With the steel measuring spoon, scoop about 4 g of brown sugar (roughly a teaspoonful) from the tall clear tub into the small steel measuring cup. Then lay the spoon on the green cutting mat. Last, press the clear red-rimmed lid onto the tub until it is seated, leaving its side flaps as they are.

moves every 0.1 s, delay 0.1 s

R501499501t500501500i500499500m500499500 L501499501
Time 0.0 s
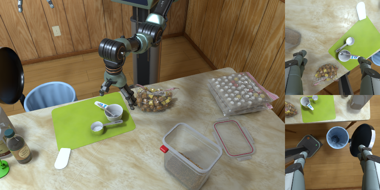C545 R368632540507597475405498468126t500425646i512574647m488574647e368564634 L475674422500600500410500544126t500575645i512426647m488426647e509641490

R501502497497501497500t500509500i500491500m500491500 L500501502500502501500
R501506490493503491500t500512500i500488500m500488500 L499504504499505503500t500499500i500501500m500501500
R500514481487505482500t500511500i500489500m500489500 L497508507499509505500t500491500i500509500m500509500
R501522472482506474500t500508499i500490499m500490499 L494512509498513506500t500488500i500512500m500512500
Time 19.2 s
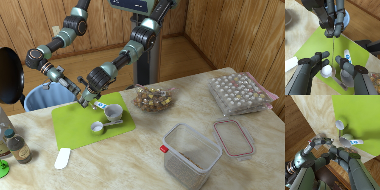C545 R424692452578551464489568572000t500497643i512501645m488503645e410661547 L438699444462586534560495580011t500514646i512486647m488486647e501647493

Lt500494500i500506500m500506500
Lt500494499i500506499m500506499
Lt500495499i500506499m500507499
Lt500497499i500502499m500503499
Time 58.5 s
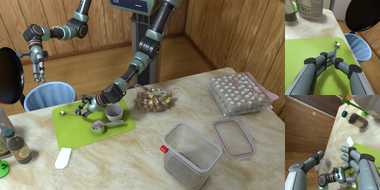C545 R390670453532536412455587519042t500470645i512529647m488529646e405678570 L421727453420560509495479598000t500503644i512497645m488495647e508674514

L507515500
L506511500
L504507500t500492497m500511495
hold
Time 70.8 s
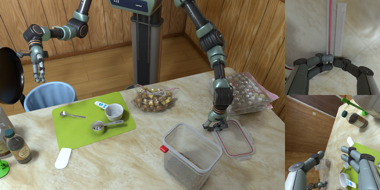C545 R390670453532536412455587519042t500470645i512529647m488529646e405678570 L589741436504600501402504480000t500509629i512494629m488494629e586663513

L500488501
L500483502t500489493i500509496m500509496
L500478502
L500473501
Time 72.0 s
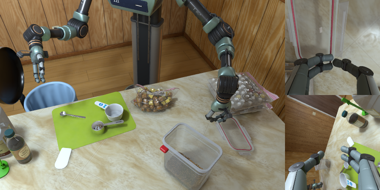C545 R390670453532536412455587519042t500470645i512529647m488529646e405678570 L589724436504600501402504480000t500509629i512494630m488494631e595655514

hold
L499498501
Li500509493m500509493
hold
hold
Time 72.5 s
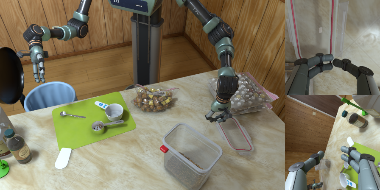C545 R390670453532536412455587519042t500470645i512529647m488529646e405678570 L589724436504600501402504480000t500509629i512494630m488494630e595655514

L499496501
L497493501
L495487499
L492482498
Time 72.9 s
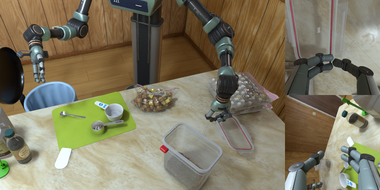C545 R390670453532536412455587519042t500470645i512529647m488529646e405678570 L588722436504600501402504480000t500509629i512494630m488494630e595654514

L488477497498499500500
L483475498496499500500
L475476500493499501500
L468480503490499502500
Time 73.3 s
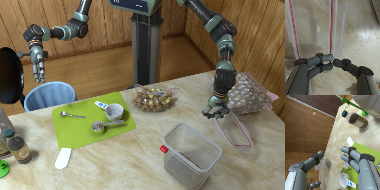C545 R390670453532536412455587519042t500470645i512529647m488529646e405678570 L581713434503600496402502479000t500509629i512494630m488494630e598650514

L461483509489499503500
L457487517491500503500
L459490526496502502500
L463491533501505501500
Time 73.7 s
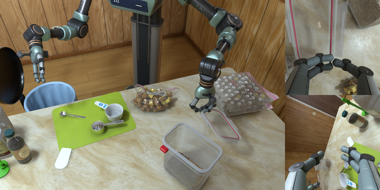C545 R390670453532536412455587519042t500470645i512529647m488529646e405678570 L564708440500599484402497479000t500509629i512494630m488494630e604644518

L470492538506509499500
L476493539509512499500
L481493539511517499500
L485492537512522499500
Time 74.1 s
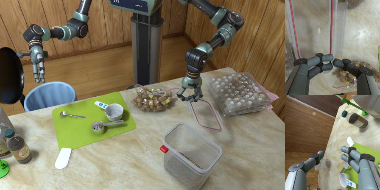C545 R390670453532536412455587519042t500470645i512529647m488529646e405678570 L553705455500600494400499496000t500509629i512494630m488494630e605643519

L488492532511525501500
L489493525510525503500
L490494518508526505500
L489494512505526508500
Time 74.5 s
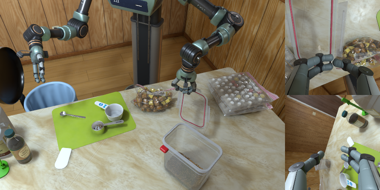C545 R390670453532536412455587519042t500470645i512529647m488529646e405678570 L549703465498600508404496527000t500509629i512494630m488494630e605644519

L489495507503526510500
L489496503501525511500
L488496497498524513500
L487496493496523515500
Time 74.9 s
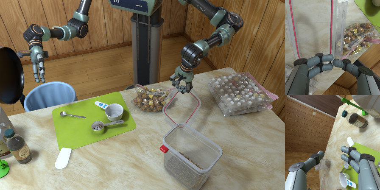C545 R390670453532536412455587519042t500470645i512529647m488529646e405678570 L543702467486598514425480563000t500509629i512494630m488494630e604644518

L486496490494521516500
L485496487492520517500
L484495485490519519500
L482495483488517519500
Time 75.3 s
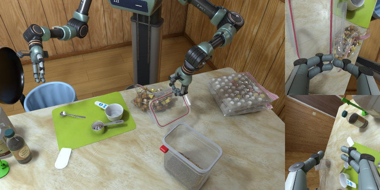C545 R390670453532536412455587519042t500470645i512529647m488529646e405678570 L536700461465593511453472584000t500509629i512494630m488494630e605643518

L481495482487514519500
L478495481485513521500
L476494480484510521500
L474493479483508520500
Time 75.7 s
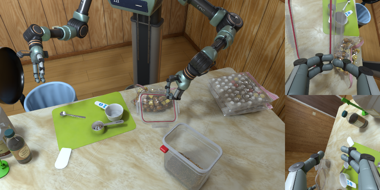C545 R390670453532536412455587519042t500470645i512529647m488529646e405678570 L527698452442581503477480595000t500509629i512494630m488494629e603646519

L470491478482506520500
L466490478481504519500
L462489478481501519500
L461488478482499517500
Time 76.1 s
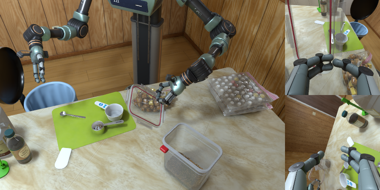C545 R390670453532536412455587519042t500470645i512529647m488529646e405678570 L513695442422561488485500599000t500509629i512494630m488494629e596658520

L459486477483497515500
R500498501 L457485478484496513500
R502494500499498502500 L456485479486495511500
R505487498498496505500 L457485480488494508500
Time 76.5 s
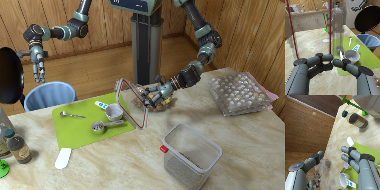C545 R390670453532536412455587519042t500470645i512529647m488529646e405678570 L497689433413543475480517597000t500509629i512494630m488494629e585669520

R509477495496493509500 L457484480489492506500
R513468491495490512500 L455482480490491506500
R518460488494487515500 L454481481491491504500
R522452485493485518500 L452481480491490503500
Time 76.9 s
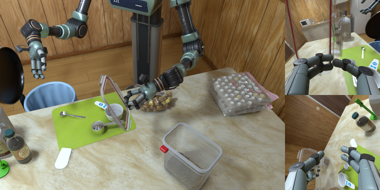C545 R396657449538536415439579506042t500470645i512529647m488529646e405673562 L477682423414529458467530589000t500509629i512494630m488494629e561681518

R523450484492485520500 L451480481492490502500
R523451482492485520500 L452480482493489501500
R524451478492486520500 L452478483494489500500
R524454475492487519500 L454479484494489499500
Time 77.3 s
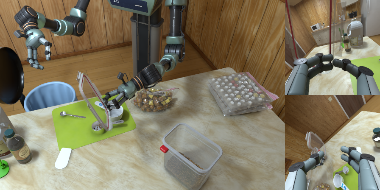C545 R405637440545539420420558483042t500470645i512529647m488529646e407660547 L456674414421522443453538580000t500509629i512494630m488494629e535683517

R522464476493490516500 L462482487495490499500
R520472478494492513500 L469485490496491499500
R515482483496495509500 L479490494498494499500
R510487488497497506500 L486492497498496500500
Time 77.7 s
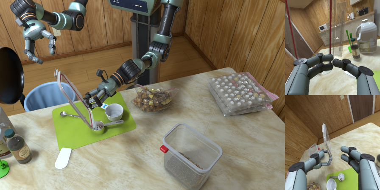C545 R413626431547541422414541469042t500470645i512529647m488529646e410649539 L444668409428520433445542572000t500509629i512494630m488494629e521681517

R505493495498499503500 L494495499499498500500
hold
hold
hold
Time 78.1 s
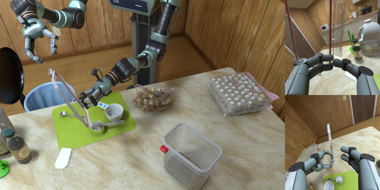C545 R415624429547541422413537467042t500470645i512529647m488529646e412645536 L441667408430519431443543570000t500509629i512494630m488494629e516679517

hold
hold
L501500500
hold
L501499501
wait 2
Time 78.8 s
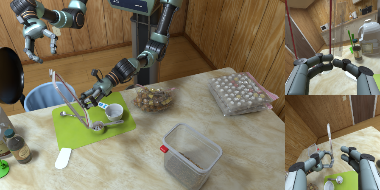C545 R415624429547541422413537467042t500470645i512529647m488529646e412645536 L441667408430519432443543570000t500509629i512494630m488494629e517679517

R503501497500499500500
R506504492499498501500t500503500i500497500m500498500
R512507483499496501500t500501500i500499500m500499500
R516510477498495502500t500503500i500498500m500498500
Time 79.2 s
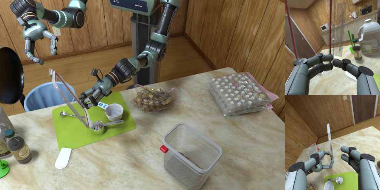C545 R415625427548541422413536466041t500471645i512529647m488529646e412644536 L441667408430519431443543570000t500509629i512494630m488494629e517679517

R518512475498495502500t500499500i500501500m500500501
R516512477499497501500
R515510480
R512508484
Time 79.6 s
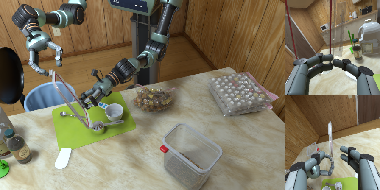C545 R423631416552541425415534460040t500471645i512528647m488528647e415634531 L442668408430520431443543570000t500509629i512494630m488494629e517679517

R508505491
R505501496
hold
R501499501
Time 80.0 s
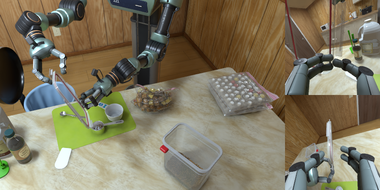C545 R426633411552541425415534460040t500471645i512528647m488529647e416630530 L442667408430519432443543570000t500509629i512494630m488494629e517679517

hold
Rt500504500i500495500m500494499
hold
Rt500504500
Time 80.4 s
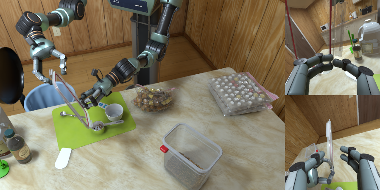C545 R426633411552541425415534460035t500474645i512525647m488525647e416630530 L442667408430520432443543570000t500509629i512494630m488494629e517679517

Rt500504500i500495500m500495500
Rt500504500i500495500m500496500
Rt500504500i500495500m500496500
Rt500504500i500495500m500495500
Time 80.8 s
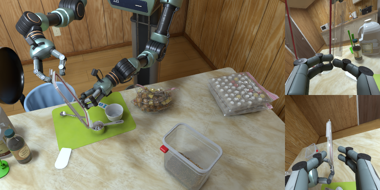C545 R426633411552541425415534460025t500478645i512520647m488520646e416630530 L442667408430520432443543570000t500509629i512494630m488494629e517679517

Rt500504500i500495500
Rt500504500i500495500m500496500
Rt500504500i500495500m500495500
Rt500504500i500495500 Lt500490494i500510494m500508496
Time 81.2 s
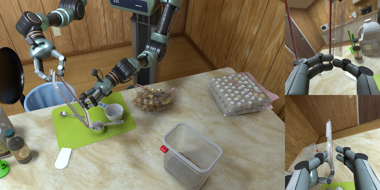C545 R426633411552541425415534460015t500483645i512515647m488516646e416630530 L442667408430520432443543570000t500509629i512494630m488494629e517679517

Rt500504500i500495500m500496500
Rt500504500i500495500m500495500
Rt500504500i500495500
Rt500504500i500495500m500495500
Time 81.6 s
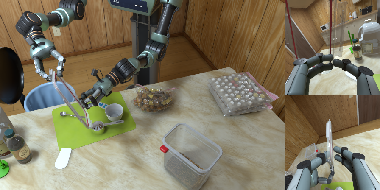C545 R426633411552541425415534460006t500487645i512509647m488511647e416630530 L442667408430520432443543570000t500509629i512494630m488494630e517679517

Rt500504500i500495500m500495500
Rt500504500m500495500
Rt500503499i500497499m500498499
Rt500511494i500490495m500492496
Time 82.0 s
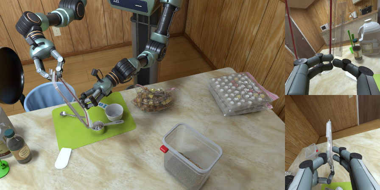C545 R426633411552541425415534460000t500489646i512507647m488507647e416630530 L442667408430520432443543570000t500509629i512494630m488494630e517679517

Rt500519489i500484491m500486492
Rt500521488i500483491m500485492
Ri500483491m500484492
hold
Rt500520489
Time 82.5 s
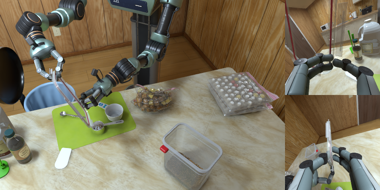C545 R426633411552541425415534460000t500491644i512505646m488506646e416630530 L442667408430520431443543570000t500509629i512494630m488494630e517679517

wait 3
R501498504
Lm500509495
hold
hold
Lt500495497i500505497m500505497
Lt500499500i500501500m500501500
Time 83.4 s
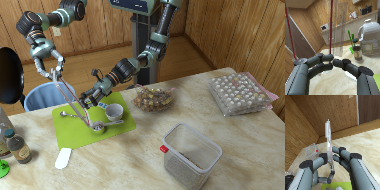C545 R426633411552541425415534460000t500491644i512505646m488506646e416631530 L441667408430519432443543570000t500509629i512494630m488494630e517679517

Lt500502500i500499500m500499500
Lt500503500i500497500m500497500
Lt500504499i500496499m500496499
R500498502500499500500 Lt500508500i500491500m500490500
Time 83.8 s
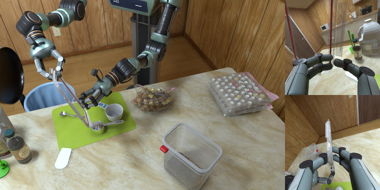C545 R426633411552541425415534460000t500491644i512505646m488506646e416631530 L442667408430519432443543570003t500512629i512492630m488492630e517679517

Lt500516501i500484500m500483500
Lt500514501i500485501m500484501
R501499503 Lt500509500
Li500494500
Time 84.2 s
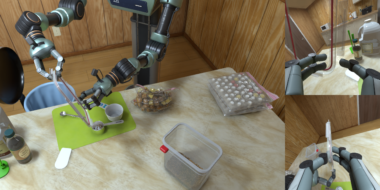C545 R426633411552541425415534459000t500491644i512505646m488506646e415630530 L442667408430519431443543570033t500527630i512477630m488476631e517679517

hold
hold
hold
hold
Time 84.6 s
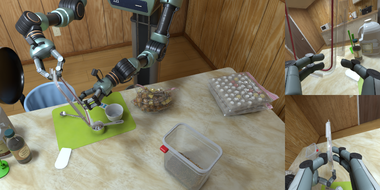C545 R426633411552541425415534459000t500491644i512505646m488506646e416630530 L442667408430519431443543570036t500527629i512474630m488474631e517679517

hold
hold
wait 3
L501498502
L503498504
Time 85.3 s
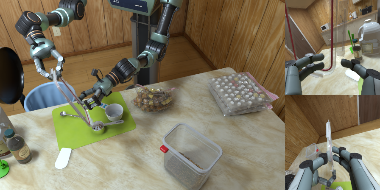C545 R426633411552541425415534459000t500491644i512505646m488506646e416630530 L442667408430519432443543570036t500527630i512474630m488474631e517679517

L507497507
L512495512t500507501i500492503m500492502
L518492518t500510507i500490507m500490507
L522490523t500510507m500490507
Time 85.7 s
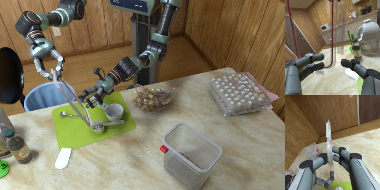C545 R426633411552541425415534459000t500491644i512505646m488506646e416630530 L445666411430519431443543570042t500530630i512471632m488471632e520682520

L525487526i500493506m500493506
L523487524i500497503
L518489518
L511493511
